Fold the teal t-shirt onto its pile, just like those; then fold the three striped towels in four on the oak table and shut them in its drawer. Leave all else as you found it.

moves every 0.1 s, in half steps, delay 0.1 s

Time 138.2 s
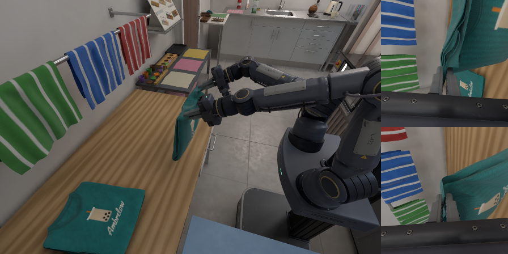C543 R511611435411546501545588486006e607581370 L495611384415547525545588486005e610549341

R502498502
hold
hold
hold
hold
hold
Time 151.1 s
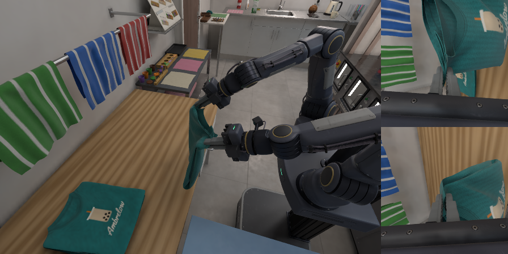C543 R507610399431570517568571482006e619553418 L514610348421548538544588480005e630545320

R510498459491478496500 L532498458494496489500e527506558
R510498459491480496500 L532498460496496489500
R511498465491482496500 L529498465496496489500
R511498467493482495500 L528500467496498491500
R513498473493482495500 L527498472494498493500
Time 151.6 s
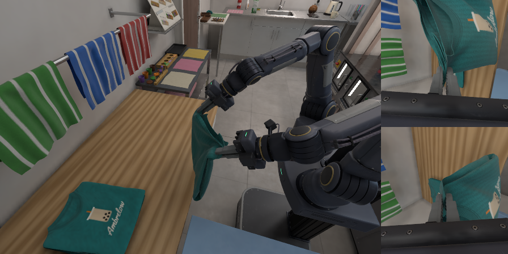C543 R510610389432574498573567490006e619553423 L522610338425558533553582478005e637546335

R511498475493484497500 L525498474496498493500
R512498479496488499500 L522498479496498493500
R510498481496490499500 L519498482497498495500
R506498489498494498500 L512498489
L507498496500500498500
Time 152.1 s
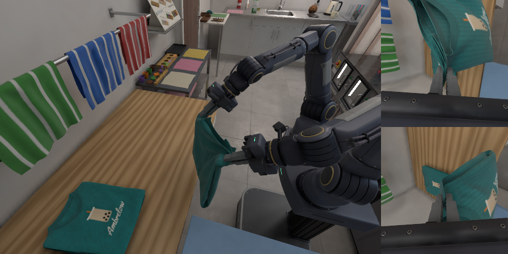C543 R512610383435575487576565496006e619553426 L527610332428563530558578476005e639548341

hold
hold
hold
hold
hold
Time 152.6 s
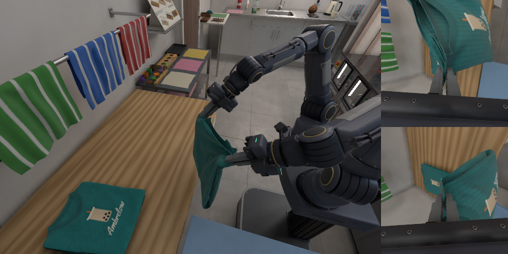C543 R512610382436575486576565496006e618553427 L528610331429564530559577476005e639548341

hold
hold
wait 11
R503498497500498498500 L503498497498496498500
R503498495500494498500 L505498493497490495500
R501498494500492498500 L506498490496484493500
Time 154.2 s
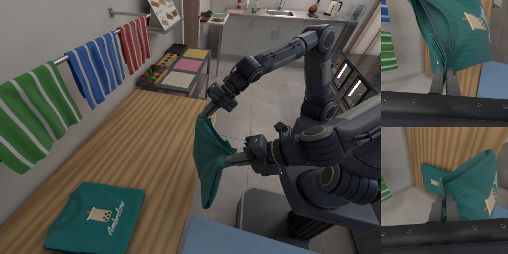C543 R512610382436575485576564497006e618554427 L528610331429564529560577476005e639548342

R498498492500492500500 L506498489496480491500
R497500488500492500500 L508498488496478489500e491518563
R499498486500490500500 L509498486497476486500e488522568
R499498486502490498500 L510500488497474488500e488526568
R499498486502490498500 L508500488496472491500
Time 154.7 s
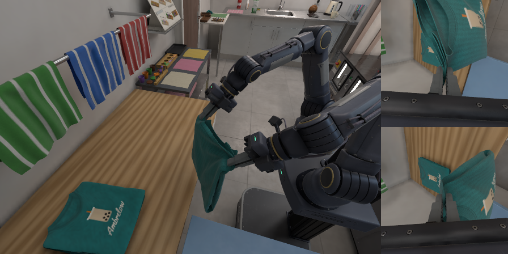C543 R511610379438576480577564503006e616555428 L530610327432572513571569487005e638552355

R499500486500488498500 L508500490497470495500
R497498486500488498500 L508498490500468500500
R497498488500488498500 L509498492500468502500
R497498486502488500500 L508498490500468502500
R499498488500488500500 L507498492500470502500
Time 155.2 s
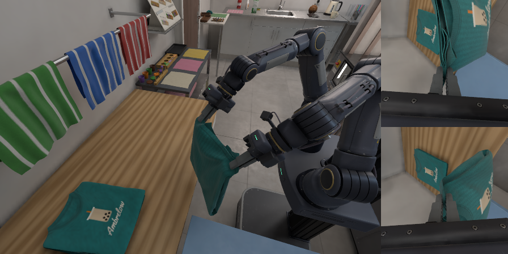C543 R510610375442577474578562510006e613557429 L531610325433574494573568506005e636560371

R499498486500490498500 L507498492500470502500
R499498488500492498500 L507498492498474502500
R499498488502492500500 L505498495498478502500e485540544
R500498492502492500500 L505500497500480502500
R501498494500494500500 L505500497500484502500
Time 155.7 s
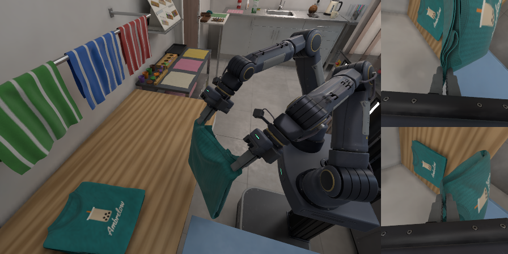C543 R509610372445578470577562517006e610558429 L532610324434572478569569522005e633570384

R501498496500496500500 L503500497500490500500
L504498499
hold
hold
hold
hold
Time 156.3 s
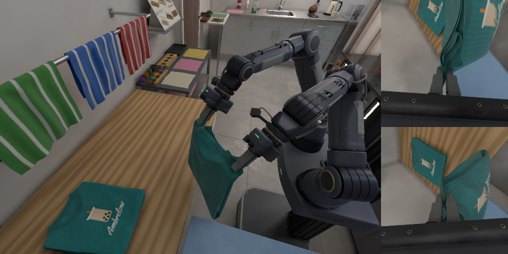C543 R509610372445578469577561519006e609559429 L532610324436572474567569526005e631574387

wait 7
Le509486486
Le522468469
Le529460455
L503498497e529460453
Le519472465
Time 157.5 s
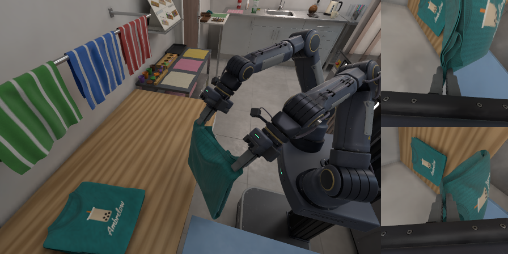C543 R509610372445578469577561519006e609559429 L533610324436572474568569526005e636569382

hold
hold
hold
hold
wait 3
R502498502500502498500 L500498502502506502500
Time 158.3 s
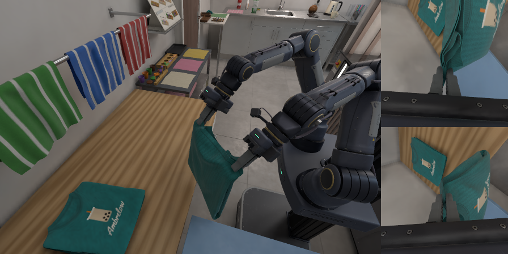C543 R509610372445578469577561519006e609559429 L533610323436572474567569526005e638565378

R501498504 L501498504502514500500
R501498506500504498500 L499498504502520500500e503478469
R502498508500504498500 L499498504502524498500e502478469
R502498508500506498500 L499498506502526498500
R500498508500506498500 L499498506502530498500
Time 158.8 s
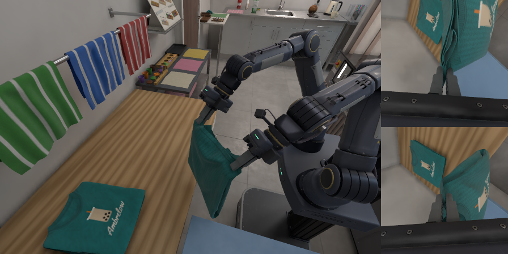C543 R509610373446578470578560516006e609559429 L532610325434573485571568516005e639561372

R502498508500506498500 L499498506502528500500
R502498508500506498500 L499500506502526500500
R502498508500504498500 L499498506500522498500
R501498506500502498500 L501498504500520498500
R501498504 L500498502
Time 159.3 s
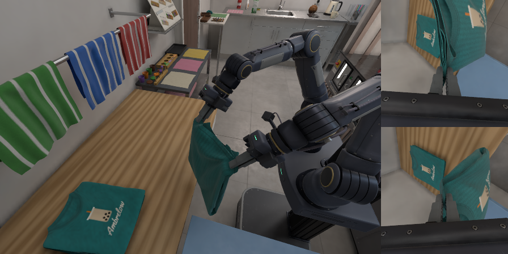C543 R508610375446579472580559512006e609559429 L531610326433574501574567500005e641553357

hold
hold
R502498502500502500500 L504498501
hold
R504498499500500500500
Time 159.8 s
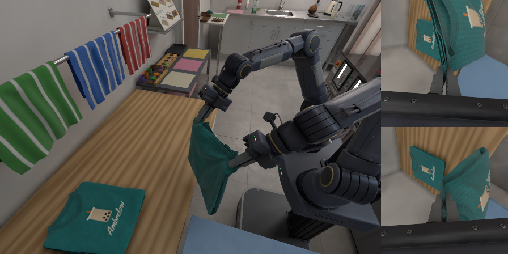C543 R508610375446579472580558511006e609559429 L531610326433574503574567498005e641552354

hold
Le505492476
Le512486450
Le513484438
Le511486438
Le508488441
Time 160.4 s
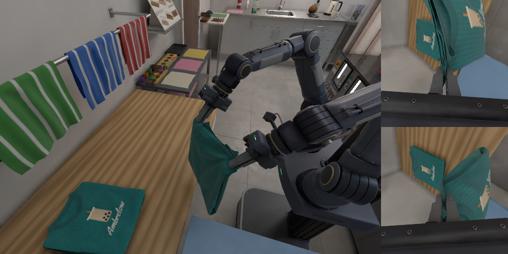C543 R508610375446579472580558511006e609559429 L531610326433574503574567498005e644550346

Le506492452
hold
hold
hold
hold
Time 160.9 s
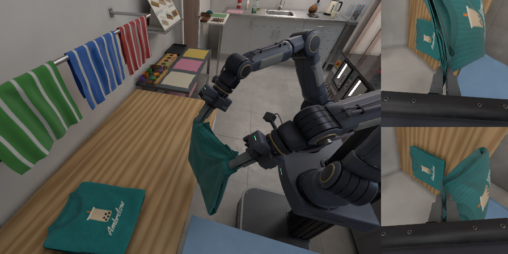C543 R508610375446579472580559511006e609559429 L531610326433574503574567498005e645548337

R504498501500502500500 L502498502500506500500
R507498503 L502498502500510500500
R509498504498504500500 L502498502500514500500
R511498506498506498500 L504498501498516498500
R512498508498506498500 L503498503498518498500
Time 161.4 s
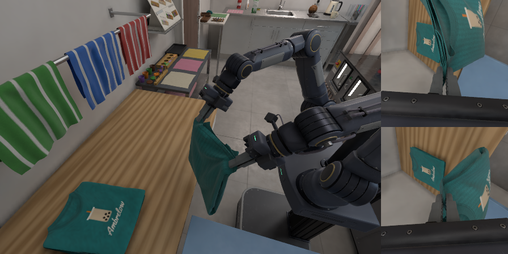C543 R509610376446579472580559510006e610558429 L531610327433574506574567494005e645548333

R512498508500506498500 L503498503500520498500
R510498508498508498500 L501498504500522500500
R510498508498508498500 L501498506500524500500
R510500508498508498500 L501498506498524498500
R510498510498510498500 L501498506498524498500
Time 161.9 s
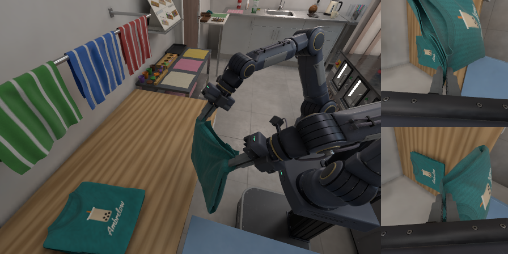C543 R511610378445579474582558503006e612557430 L531610328436575518572566480005e644547323

R510498510498510498500 L501498506500526498500
R508498510498510498500 L501498506500528498500
R508498509498510498500 L499498506500528498500
R508498509498510498500 L497498507498528498500
R506498511497512497500 L493498506497518497500
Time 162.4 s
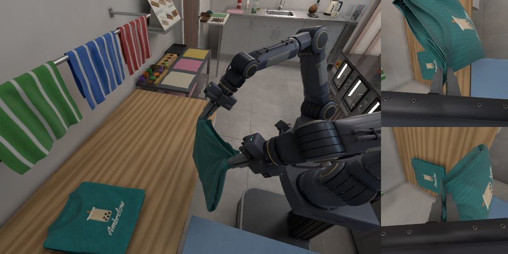C543 R512610380444580477582557494006e615556429 L530610329444576532567565463005e639547313

R505498513497512497500 L487498505495508495500
R499498516497514497500 L471496506494502493500
R496498517497514497500 L457496507494498491500
R492498518497512497500 L444496508494496491500
R492496518497512497500 L439496511494496491500
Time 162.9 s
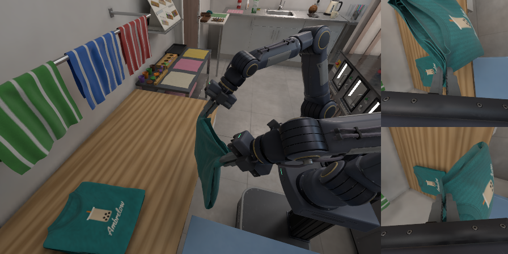C543 R512610383444581482583554484006e615555429 L524610330451581533567559456005e629547305

R494496518497512497500 L435494514492496491500
R495496513497512497500 L433494512492496493500
R496498509497512497500 L437496513495494495500
R500498508497512497500 L444498514495494495500
R504496507498512498500 L448498517497494497500
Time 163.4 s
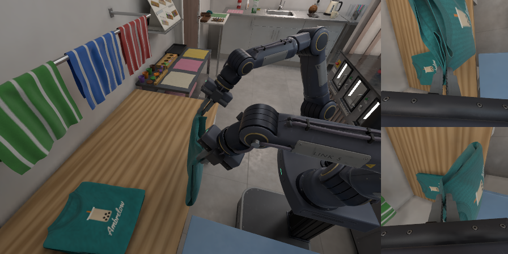C543 R510610387445582486582551474006e614556427 L506609332456586527573552456005e605557287

R504496507498512500500 L450498517498494500500
R503498505500512500500 L455498518
R503498503500510500500 L457498517498496500500e446526507
R503498503500510500500 L461498517500496500500e447526509
R503498503500508500500 L463498516500496500500
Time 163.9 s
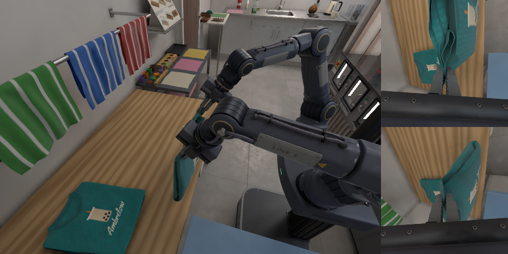C543 R509610388444582490580550467006e614556425 L494610336456587524576550458005e589564287

R503498503500508500500 L468498513500496502500
R503498503498506500500 L474498512
R504498501498504500500 L487496507500498500500
R504498501
hold
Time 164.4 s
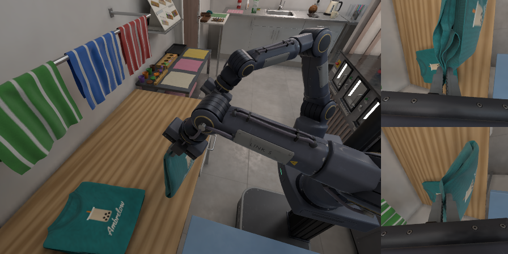C543 R509610388444582493578550461006e614555424 L485610339455586523577550461005e581568290

hold
hold
hold
R505498503 L505498503
hold
